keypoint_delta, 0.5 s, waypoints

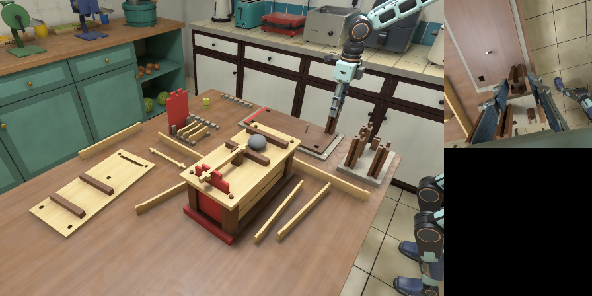R 427 494 910, 0 100 0, 63 0 78, 43. Base. Camera 625, 0 60 80, 100 0 0

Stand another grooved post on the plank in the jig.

R528439462497500498507499501
